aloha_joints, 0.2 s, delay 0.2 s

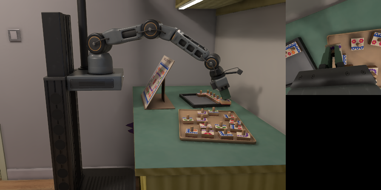R joints 20 70 53 10 34 -21, 706 -219 100, 41 -5 -91, -11 -99 0, 11. Torso joints 587. Base. Camera 247 -1405 406, 4 97 -24, 100 -4 0
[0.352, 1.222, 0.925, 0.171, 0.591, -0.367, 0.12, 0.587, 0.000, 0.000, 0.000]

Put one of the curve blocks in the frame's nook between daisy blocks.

[0.207, 1.093, 1.167, 0.142, 0.476, -0.285, 0.00, 0.587, 0.000, 0.000, 0.001]
